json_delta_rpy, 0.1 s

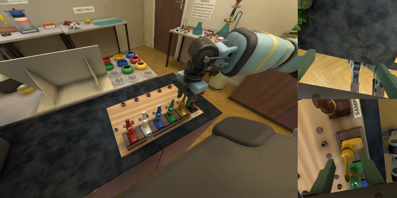R 406 -319 133, 0 0 -100, -100 3 0, 45. L 438 271 262, 0 0 -100, 0 -100 0, 110. Base. Head -29 48. Camera 221 -38 467, 59 -32 -74, -48 -88 0

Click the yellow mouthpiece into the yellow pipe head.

{"right": {"position": {"x": 0.0, "y": 0.0, "z": 14.6}}}
